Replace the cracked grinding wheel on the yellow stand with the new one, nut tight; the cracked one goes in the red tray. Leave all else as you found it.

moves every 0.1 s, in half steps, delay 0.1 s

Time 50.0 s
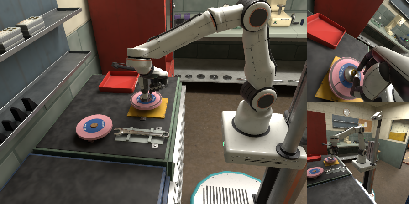C535 R487651472499600501533500594011t524544654i525590657m508561605r486557594l469556585e579557455

R458500499t501500500
R458500522
R475502538t500499501i501490498
R505500540i501491498
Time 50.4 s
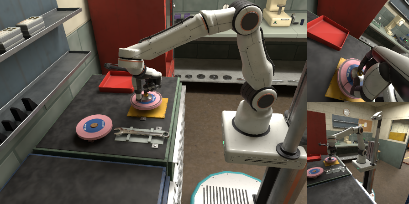C535 R480652475500600500534500594011t525543654i525591657m508561605r486557594l469556585e573559455

R535498528i501497499
R547496506i500500499
R540496481t499501499
R525500464t497505498i499501500
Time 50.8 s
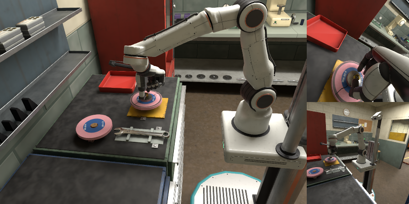C535 R487651476500600500533500594013t525541656i525590656m508561605r486557594l469556585e580557456

R494500462
R469500471t500501500
R458500499
R459498524
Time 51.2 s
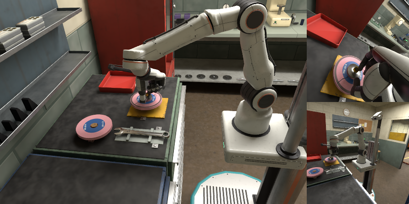C535 R483651471500600501535499594015t524543655i523598659m508561605r486557594l469556585e575559454

R475500538i502490498
R505500540i501492498
R535498528i500497499
R548496508i499500500
